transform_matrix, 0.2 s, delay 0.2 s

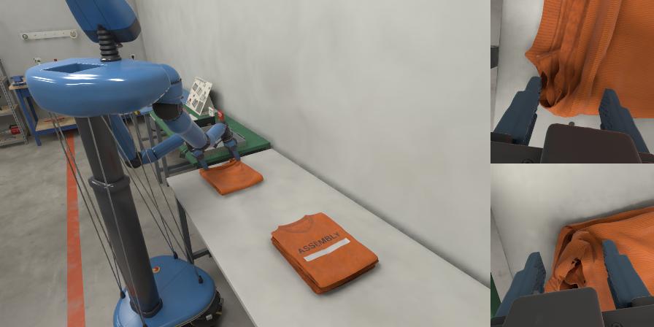R 665 -110 54, 16 -26 -95, -51 -85 15, 62. L 477 -5 54, 19 -27 -94, -51 -85 14, 62. Base. Camera -734 -1108 902, 74 49 -46, 53 -85 -5
right matrix: 0.846 -0.508 0.163 0.665 -0.459 -0.849 -0.262 -0.110 0.272 0.147 -0.951 0.054; gripper: 0.062
left matrix: 0.841 -0.506 0.191 0.477 -0.450 -0.851 -0.272 -0.005 0.300 0.143 -0.943 0.054; gripper: 0.062
base: 0.000 0.000 0.000

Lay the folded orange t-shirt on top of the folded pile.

right matrix: 0.846 -0.508 0.163 0.668 -0.459 -0.849 -0.262 -0.106 0.272 0.147 -0.951 0.070
left matrix: 0.841 -0.506 0.193 0.480 -0.449 -0.851 -0.272 -0.001 0.302 0.142 -0.943 0.071
